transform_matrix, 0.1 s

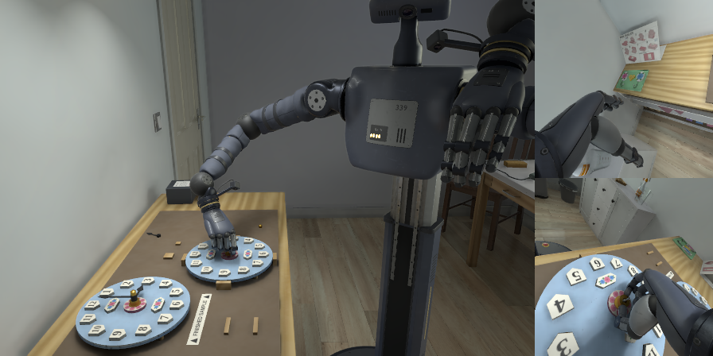R 364 -367 50, -8 3 -100, 32 95 0, 9, tips 17 30 106, 18 64 107, 6 45 63, -10 43 56, -22 42 51. L 475 269 456, 0 0 -100, -100 0 0, 96, tips 15 12 123, 21 -106 124, 4 -106 125, -12 -107 122, -28 -104 102. Base. Camera 1042 403 607, -71 -64 -30, -66 75 -2
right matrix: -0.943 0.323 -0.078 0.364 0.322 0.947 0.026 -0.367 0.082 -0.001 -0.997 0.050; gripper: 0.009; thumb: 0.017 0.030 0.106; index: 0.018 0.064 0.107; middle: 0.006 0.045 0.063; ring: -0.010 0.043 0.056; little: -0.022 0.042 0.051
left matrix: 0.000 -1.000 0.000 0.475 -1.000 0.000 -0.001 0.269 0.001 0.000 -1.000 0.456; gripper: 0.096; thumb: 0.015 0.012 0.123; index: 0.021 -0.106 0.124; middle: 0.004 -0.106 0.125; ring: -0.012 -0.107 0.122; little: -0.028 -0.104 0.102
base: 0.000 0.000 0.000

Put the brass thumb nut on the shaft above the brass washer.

right matrix: -0.923 0.379 -0.075 0.364 0.378 0.926 0.028 -0.367 0.080 -0.002 -0.997 0.048; gripper: 0.000; thumb: 0.018 0.036 0.104; index: 0.019 0.058 0.105; ring: -0.010 0.043 0.055; little: -0.021 0.042 0.051
left matrix: 0.000 -1.000 0.000 0.475 -1.000 0.000 0.000 0.268 0.000 0.000 -1.000 0.456
